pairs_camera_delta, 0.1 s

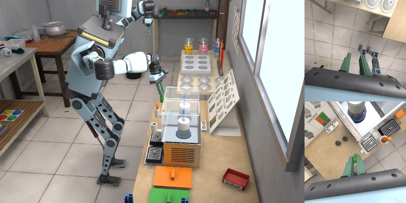R 55 -57 1784, 26 90 35, -55 44 -71, 10. L -22 -522 2300, 3 87 50, -13 50 -86, 25. Base. Camera 1109, -3 -87 -50

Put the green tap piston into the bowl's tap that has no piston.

R: position x=-31 y=-15 z=-42 rotation rx=-0.3 ry=-1.1 rz=-0.1 grip=-10 | L: position x=+0 y=+0 z=+0 | base forward=+0 left=+0 turn_left=+0.0
